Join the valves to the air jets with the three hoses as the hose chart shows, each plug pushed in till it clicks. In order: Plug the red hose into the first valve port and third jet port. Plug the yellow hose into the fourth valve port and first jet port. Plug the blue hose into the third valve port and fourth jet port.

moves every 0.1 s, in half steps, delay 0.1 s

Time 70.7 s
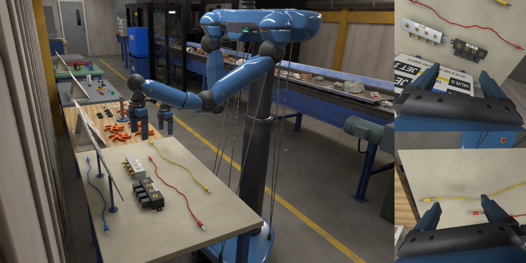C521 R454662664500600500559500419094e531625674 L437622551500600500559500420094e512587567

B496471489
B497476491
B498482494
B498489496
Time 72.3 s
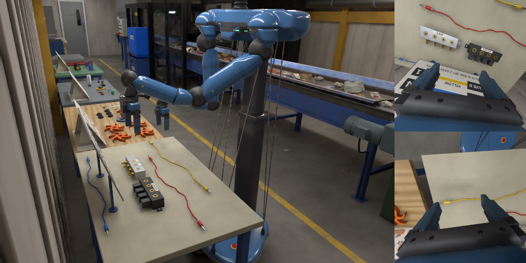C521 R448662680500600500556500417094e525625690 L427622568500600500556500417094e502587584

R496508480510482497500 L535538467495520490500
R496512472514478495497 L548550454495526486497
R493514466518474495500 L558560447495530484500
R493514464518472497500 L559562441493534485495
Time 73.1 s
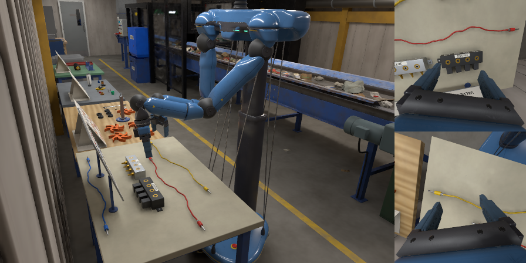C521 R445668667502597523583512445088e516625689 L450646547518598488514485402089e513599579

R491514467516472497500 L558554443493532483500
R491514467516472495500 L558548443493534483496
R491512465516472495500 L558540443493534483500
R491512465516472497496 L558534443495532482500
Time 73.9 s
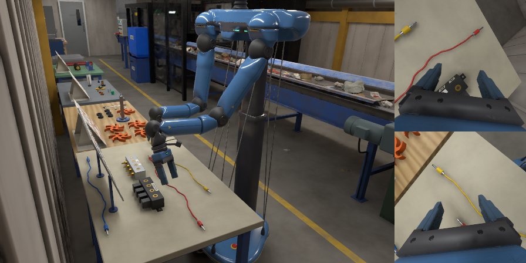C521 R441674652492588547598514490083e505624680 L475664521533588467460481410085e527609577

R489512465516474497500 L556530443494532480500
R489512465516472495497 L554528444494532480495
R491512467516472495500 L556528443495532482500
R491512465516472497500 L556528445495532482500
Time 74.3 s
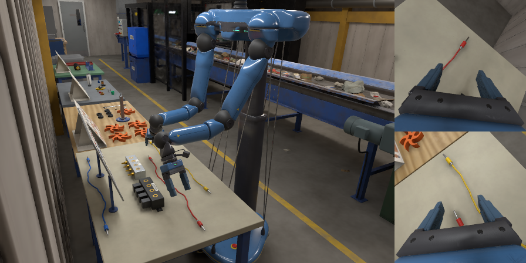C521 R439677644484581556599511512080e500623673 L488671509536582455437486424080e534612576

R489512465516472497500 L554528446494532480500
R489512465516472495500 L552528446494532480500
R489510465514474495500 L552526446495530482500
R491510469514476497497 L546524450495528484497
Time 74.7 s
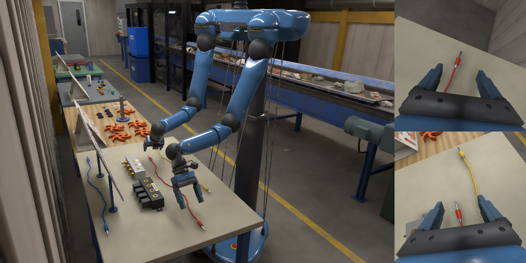C521 R437680636474575562594504534080e497621665 L500678496535575444419494442080e541616576

R494508476510482497500 L535518465495522488500
R497504484506488498500 L520510478497514492500
R497500492502494500500 L509504491
hold
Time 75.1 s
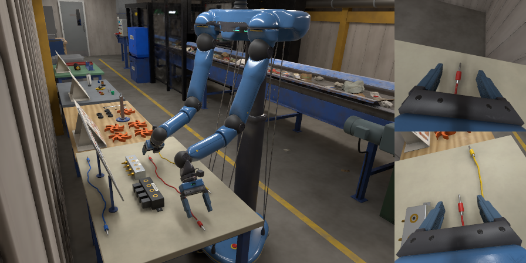C521 R436681631468571563589500546077e495619660 L507681489532571437411500454080e546618576

L500500500
R500500502 L500500500
hold
hold
R498516500500500500476 L500516500500502500476
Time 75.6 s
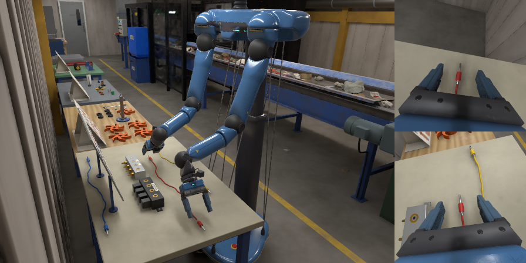C521 R435681631468571563589500546077e496619660 L507681489532571437411500454077e546618576

R496534500500500500466 L498532500500502500466
R496544500 L498542500
R496546498500502500500 L498546500
R498534498 L498534500
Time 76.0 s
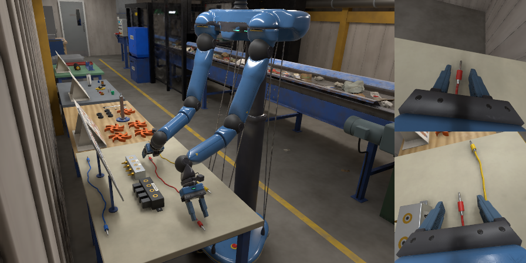C521 R435687631468571563589500546077e494617657 L507687489532571437411500455043e545616574

R500520498 L500520500
L500508500
hold
hold
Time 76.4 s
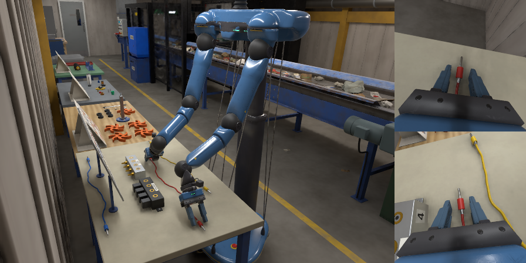C521 R434692631468570564589500545043e492615654 L506692489532571437411500455043e542615572

R502504502500500498460 L502504502500500500460
R502504502500500500460 L502504502500500500460
R502504502500500500460 L502504502502500500460
hold
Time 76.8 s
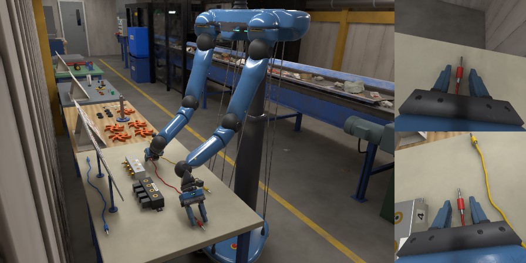C521 R434692631468570564589500545043e492616654 L506692489532570436411500455043e542615572

hold
R500504500498500500468
hold
L502504502500500500464
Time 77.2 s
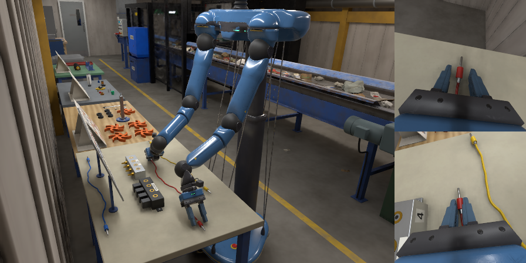C521 R435692631468570564589500545015e492616654 L506692489532571437411500455036e542615572

L502504500
hold
hold
hold
R498496500498502500500 L500494500502498502500
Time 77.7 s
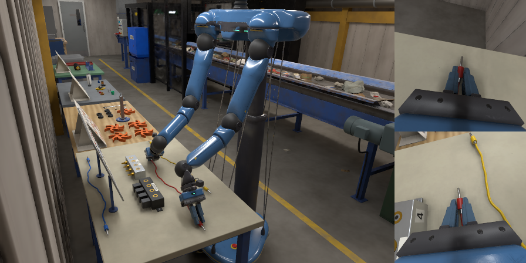C521 R435692631468570563589500545014e492616654 L506692489532571437411500455014e542615572

R498484498494504500500 L498482502504496506500
R496462494486508501500 L491462507507492513500
R495448492478512504500 L483448513510488519500
R495438490472516504500 L478438522512484523500
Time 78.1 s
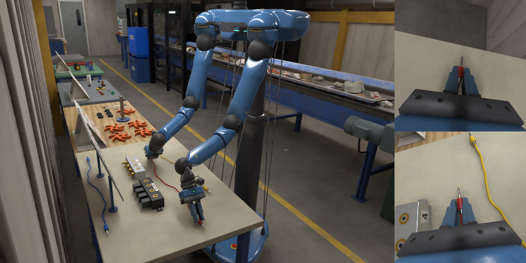C521 R434688630470574560591503542014e494618658 L505688490530574440412497452014e545617574

R493436487470518504500 L474436524514482527500
R493446483470518504500 L470448526516480529500
R490458481468518505500 L468460527516480529500
R490474479468518505500 L466474529516482527500
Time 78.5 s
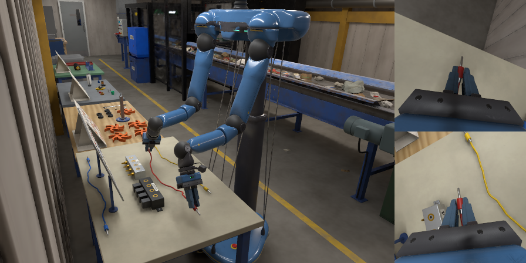C521 R433675627474585546595514528014e496620664 L500675495521585452421485440014e547618576

R492486481468520505500 L466486531516482527500
R492492481468520505500 L465490533516480529500
R492494481468518505500 L465492535516480529500
R492494481468518505500 L467494535516482529500
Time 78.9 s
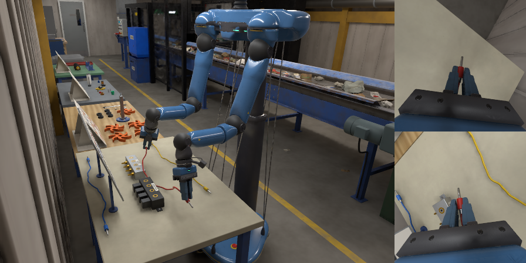C521 R431671623476593527597522509014e496621668 L492671502508593465435478427014e547618576

R490494481468518505500 L467496533514482529500
R490494481468518505500 L464494531514482529500
R490494481466518507500 L465494533516482529500
R492494481466518507500 L465494533516482529500
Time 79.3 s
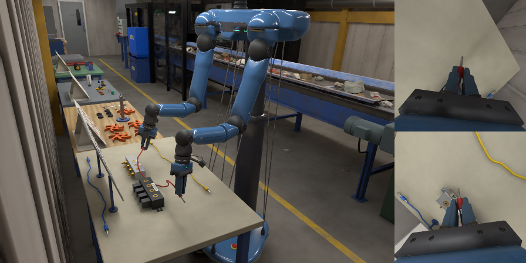C521 R429670618475597507596525489014e498622672 L484670509491596475452474416014e549619577

R492492479468518505500 L465492533516482529500
R490492481468518505500 L465490533516482529500
R488490481468518505500 L464490531516482529500
R490490481468518505500 L464492531516482529500
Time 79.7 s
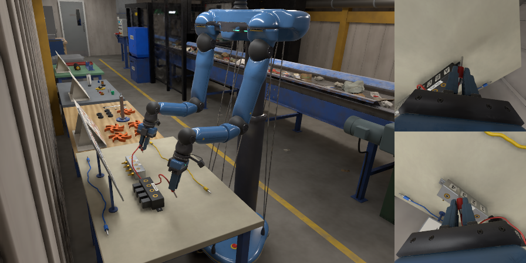C521 R427669614472595489593524472014e501623676 L477669516475595484468476409014e551620579

R490490481466518505500 L464492531514482529500
R488492481466518507500 L466492529514482529500
R486492481468518507500 L466492527517482531500
R485496483468518505500 L465496517517482531500
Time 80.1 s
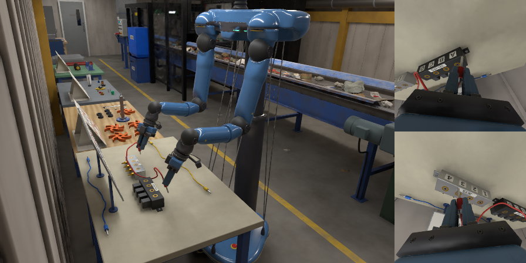C521 R424666609464588469586517451014e505624680 L468667523454588490488483402014e554621582

R481504485468518505500 L468502507514482529500
R475510486468518505500 L470510496514482527500
R473514488472516504500 L475514488514484525500
R479512492480512504500 L483510487510488519500
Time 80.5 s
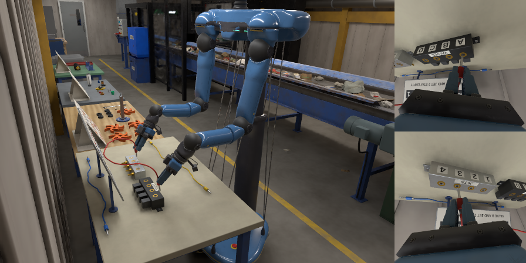C521 R420667606456577454577506437014e507625683 L460667525437577492505494400014e557622583

R488506495486508503500 L489506491505492512500
L496504496502496506500
R500500502
hold
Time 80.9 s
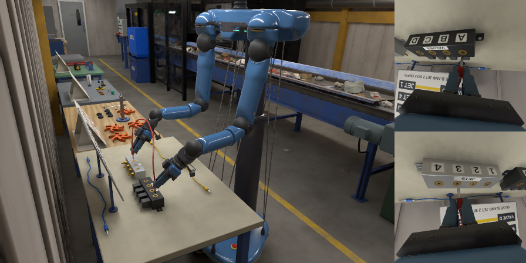C521 R417669604452571449573500432014e508625684 L457669523430571492512500401014e557622583

hold
hold
hold
hold
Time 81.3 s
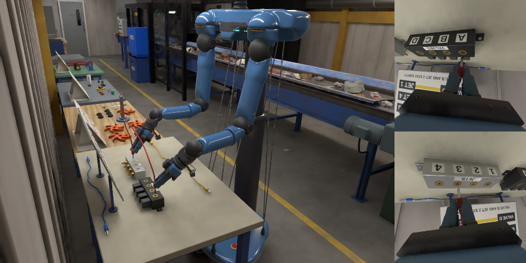C521 R417669604452571449573500432014e508625684 L458669523430571492512500401014e557622583

L498498502
hold
hold
hold
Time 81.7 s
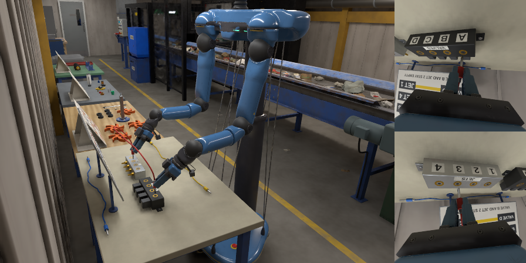C521 R417669604452571449573500432014e508625684 L457669523430571492512500401014e557622583

hold
hold
hold
hold
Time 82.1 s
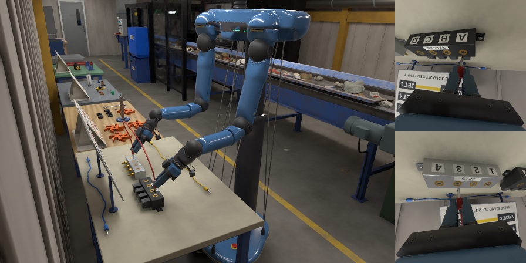C521 R417669604452571449573500432014e508625684 L457669523430571492512500401014e557622583

hold
R500506500 L500506500
R498512498 L500512498
R498514498 L500514498
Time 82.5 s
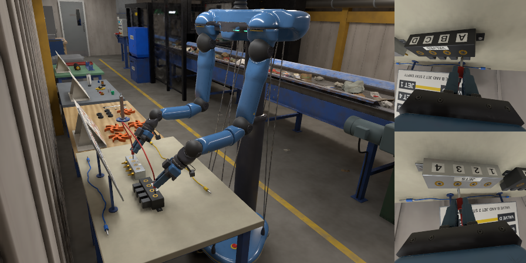C521 R417670604452571449573500432014e508625684 L457670523430571492512500401014e557622583

R500514500 L500514500
R500516502 L500516500
R500516502 L500518502
R502522500 L500520500
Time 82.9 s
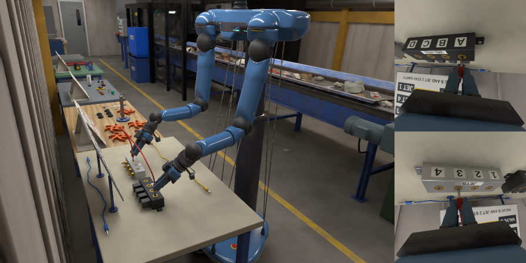C521 R416673604452571449573500432014e507625684 L457673523430571492512500401014e556622582

R500524500 L500522500
R500528500500500500500 L502526500
R500536500 L502536500
R500534500 L500534500
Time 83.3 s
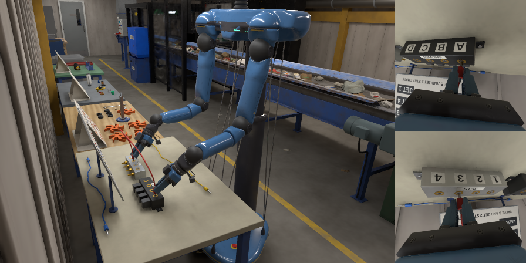C521 R416677604451570448573500432014e507625683 L457677523429570491512500401014e556622582

R500542500 L500542500
R500542500 L498542500
hold
R500518500 L500518500
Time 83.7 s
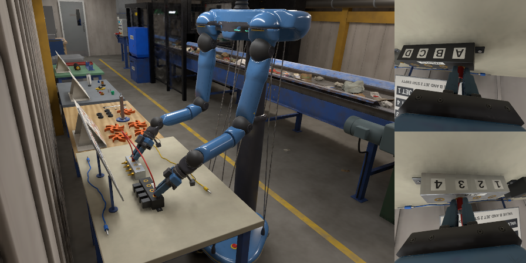C521 R416680604450569447573500432014e507625683 L457680523428569491512499401014e555621581

R500512500 L500512500
R500502500 L500502500
R500494500 L500494500
hold
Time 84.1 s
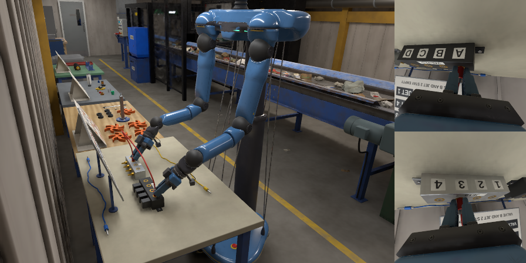C521 R416680604451570448573500432014e507625683 L457680523429570492512500401014e556622582

R500492500 L500492500
hold
hold
R500496500 L500496500
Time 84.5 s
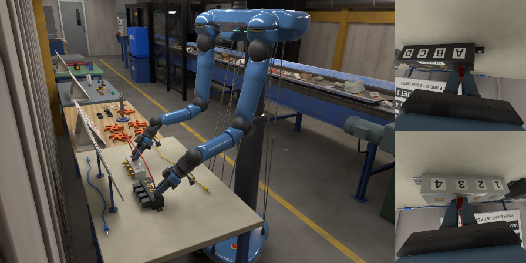C521 R416680604452571449573500432014e507625683 L457680523430571492512500401014e556622582

R500498500498500502514 L500498500500500502514
hold
R500500500
R500500500500500500500
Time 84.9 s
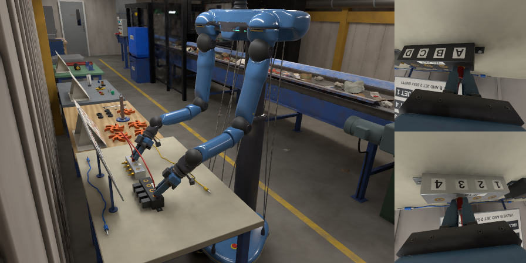C521 R416679604451571448573500432020e507625683 L457679523430571492512500401022e555621581

L502504502
hold
R504500502 L504500502
R506496506 L510496501500500498500
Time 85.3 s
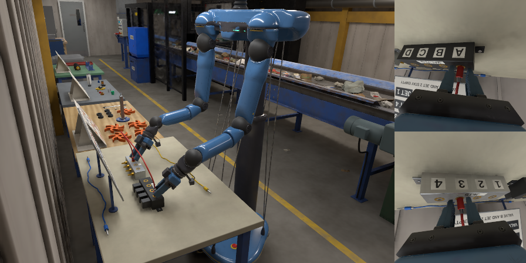C521 R416680604452571449573500432028e507625683 L457680523430571492512500401028e555621581

R513490513504498500500 L518492503498502496500
R524484526510494499500 L535484505495504492500
R535480539516490499500 L553480506493508487500
R544480549522486498500 L565482509490512481500
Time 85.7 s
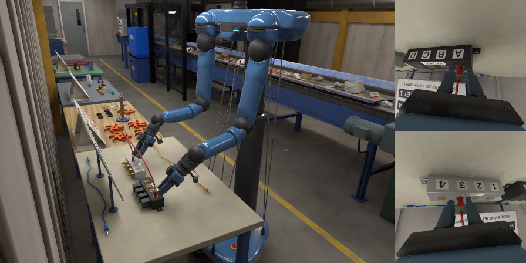C521 R420677608454574451575503434028e510625685 L463677524433574492509497400028e558622584

R546484552528484498503 L567484511488514477503
R536492553530482498500 L559490513488516473500
R524498552530480496507 L551498516488516471507
R510504551532480495500 L540506519488516471500
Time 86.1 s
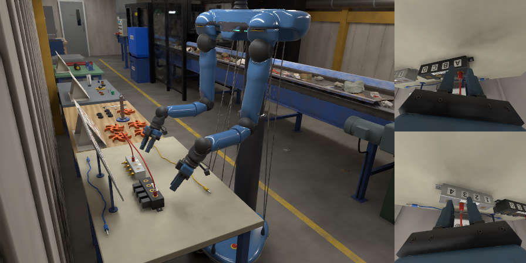C521 R429674620460583461583515446035e516625690 L477674526446584491497488401028e564624588

R502508552534480497504 L530510522488516471511
R500510552532480497500 L528508522488516471500
R500508552532482497504 L528508524488516471504
R500508552532482497500 L530508524486516473500
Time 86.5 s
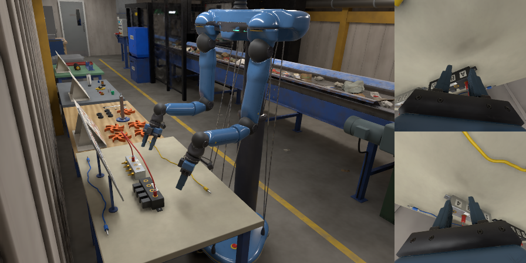C521 R430676632467592477590524464044e516625690 L484676531465593488481481404043e565624591

R500508550532482495504 L530508522486516473504
R500506552532482495500 L528506522488516471500
R498506552532482497504 L528506522488516471504
R498508550532480497500 L528508522488516473500
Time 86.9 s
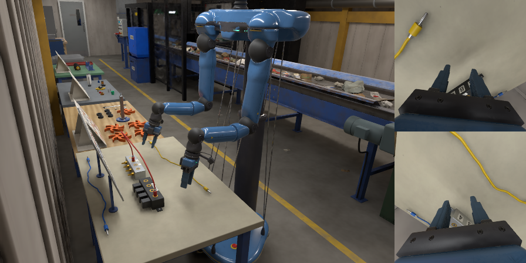C521 R430677643471596496595528484051e514625689 L491677536484597481465477409051e565625593

R498506550532480497504 L528506522488516473504
R500504552532482497500 L530506522488516473500
R500504552532482497504 L530506520488516471504
R498506552530482498500 L528504520488516471500
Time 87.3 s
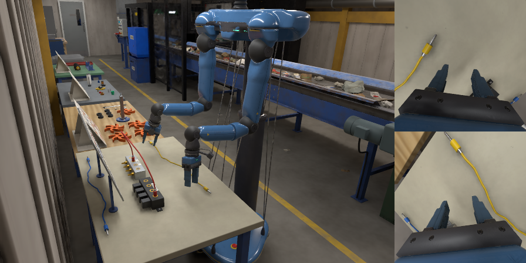C521 R429679655472595515596527505059e513625688 L497679541501596473449477417059e566625595

R498506552530482498505 L528504520488516473505
R498504552532480497500 L528504522488516473500
R498502552532480497504 L528504522486516473504
R498502550532482497500 L528504520486516473500
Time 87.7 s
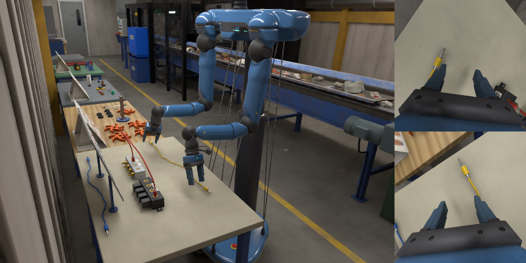C521 R429680666471590533594521526068e514625689 L503680546517591462435482427068e567625597

R496502550532482497504 L528504520488516471504
R496502550532482497500 L528502520488516471500
R498502550532482497503 L526502520488516473503
R498502546530482498500 L524502520488516475500
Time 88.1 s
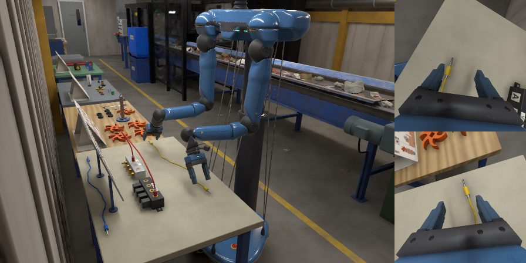C521 R428680676467582547590512541072e516625690 L509680550529582452424489436072e568625598

R497502542526484498500 L524502518488514477500
R499500532520488498500 L517500513493510483500
R500500520512492499500 L511500507495506488500
R499500510506496500500 L504500504498502494500
